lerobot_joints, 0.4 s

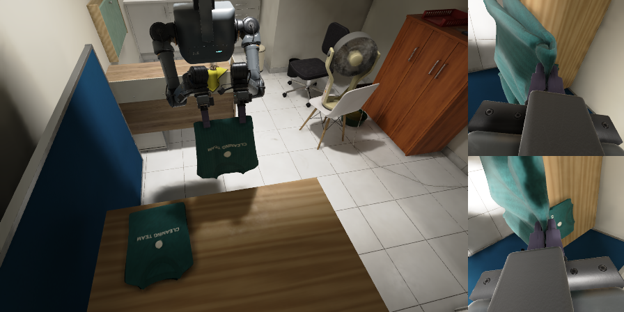R joints 39 -4 -20 101 -5 -105 -66, 628 -79 1194, 58 3 -81, 81 0 58, 7. L joints 42 1 -30 100 23 -106 97, 626 81 1194, 57 -4 -82, 82 0 57, 8. Torso joints 519. Base. Camera 1394 -114 1838, -65 14 -75, 19 98 1
{"right_j1.pos": 38.9, "right_j2.pos": -4.3, "right_j3.pos": -19.8, "right_j4.pos": 100.7, "right_j5.pos": -4.8, "right_j6.pos": -104.9, "right_j7.pos": -65.5, "right_grip.pos": 8, "left_j1.pos": 41.8, "left_j2.pos": 1.3, "left_j3.pos": -29.7, "left_j4.pos": 100.5, "left_j5.pos": 23.5, "left_j6.pos": -105.9, "left_j7.pos": 97.1, "left_grip.pos": 8, "t1.pos": 518.5, "forward.pos": 0.0, "left.pos": 0.0, "turn_left.pos": 0.0}

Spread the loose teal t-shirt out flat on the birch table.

{"right_j1.pos": 39.0, "right_j2.pos": -4.3, "right_j3.pos": -19.8, "right_j4.pos": 100.7, "right_j5.pos": -4.8, "right_j6.pos": -105.1, "right_j7.pos": -65.6, "right_grip.pos": 0, "left_j1.pos": 42.0, "left_j2.pos": 1.2, "left_j3.pos": -29.7, "left_j4.pos": 100.4, "left_j5.pos": 23.4, "left_j6.pos": -106.1, "left_j7.pos": 97.1, "left_grip.pos": 0, "t1.pos": 515.9, "forward.pos": 0.0, "left.pos": 0.0, "turn_left.pos": 0.0}
